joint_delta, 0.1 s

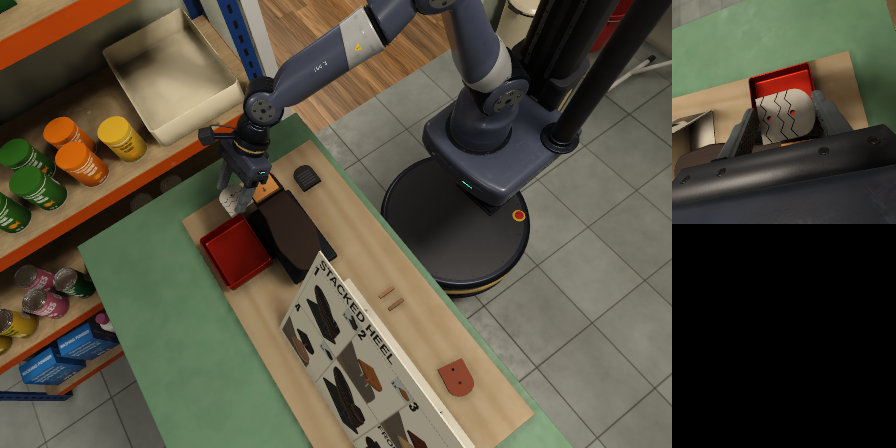R joints 20 35 77 -153 -34 -37, 658 -161 196, 64 3 -77, -1 -100 -5, 64. Torso joints 510. Base. Camera 678 329 955, -18 -36 -92, -78 62 -9

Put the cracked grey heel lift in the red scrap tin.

R482583397479450531467 B500500500
